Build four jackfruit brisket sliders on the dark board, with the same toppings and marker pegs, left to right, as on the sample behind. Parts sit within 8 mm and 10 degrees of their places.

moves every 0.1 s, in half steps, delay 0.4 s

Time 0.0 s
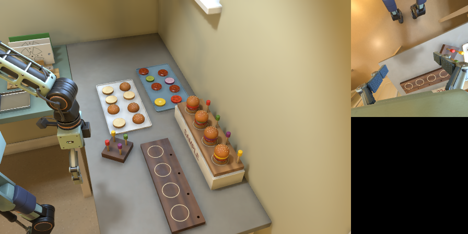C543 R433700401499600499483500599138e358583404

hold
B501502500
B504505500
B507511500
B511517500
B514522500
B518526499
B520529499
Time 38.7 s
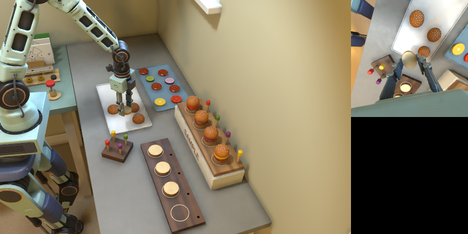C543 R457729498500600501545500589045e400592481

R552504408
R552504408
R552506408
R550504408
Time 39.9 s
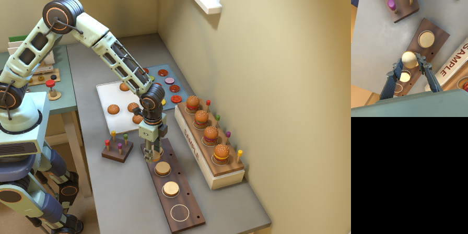C543 R490732437500600501545500589045e425604458

R552510408
R552520410
R549532416
R539542431
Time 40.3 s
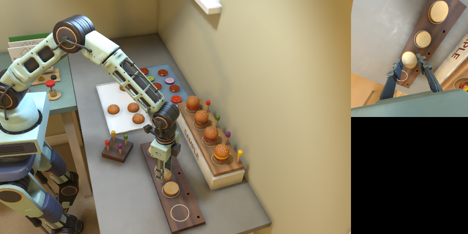C543 R501733417499600501545500589045e434613447

R524548459
R512540483
R504522497
R502508500
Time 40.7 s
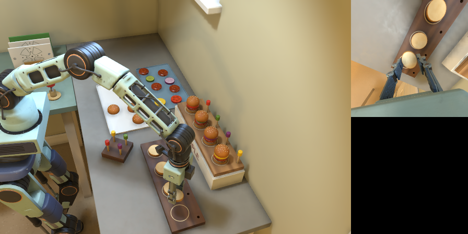C543 R512738395499600501545500589045e443632433

hold
R502500500498500500500
hold
hold
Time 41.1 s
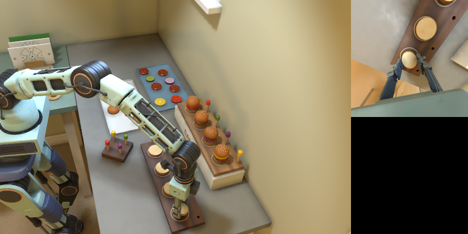C543 R514745392500600501545499589045e445637431

R500512500
R500524500
R500522500
R500512500
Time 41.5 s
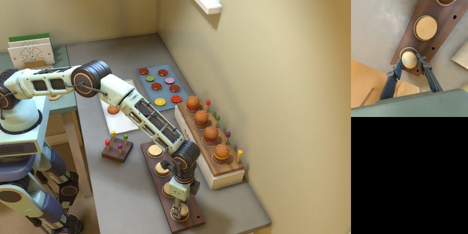C543 R515746392500600500545500589045e445637431

hold
R500502500
hold
hold
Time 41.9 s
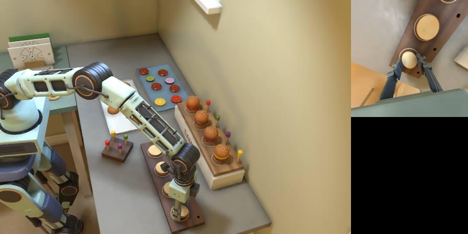C543 R515749392500600500545500589045e446640431

R500502500500500500523
hold
hold
R500498500
hold
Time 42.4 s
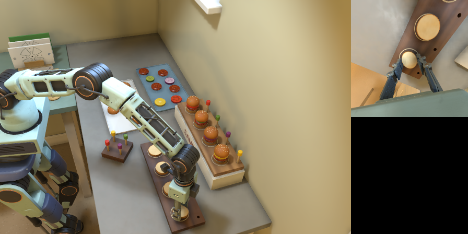C543 R515750392500600500545500589046e446640431

hold
R500492500
R500478500
R496466512
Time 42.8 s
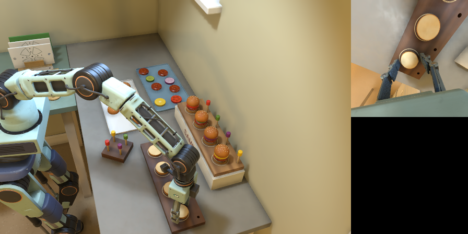C543 R515750392500600500545500589068e446639431

R493466535
R490474563
R485488587
R483496603
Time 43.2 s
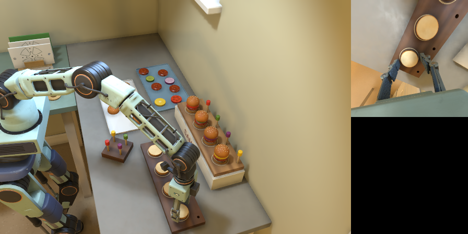C543 R515747392500600500545500589068e445638431

R482500607
R482500605e490470563
R482502607e488474563
R482502609e486476559
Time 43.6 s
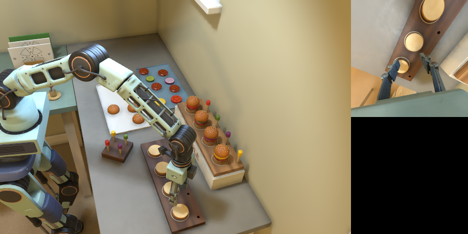C543 R512742410500600500545500589068e442626442

R480500604e487480555
R482500605502500500500e485482554
R482502607
R482502605
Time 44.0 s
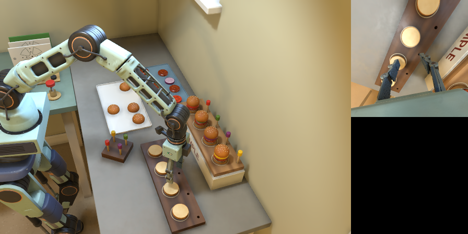C543 R508742433500600499545501589068e439620456

R482500607
R482500605
R482500607
R482502607
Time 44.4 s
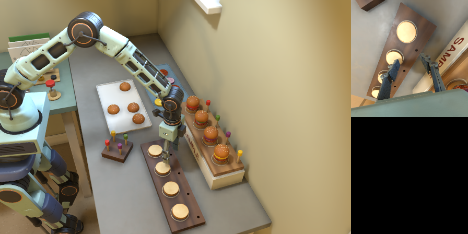C543 R505742456500600500545500589068e436616468

R482502605
R482502609
R482500605
R482500605
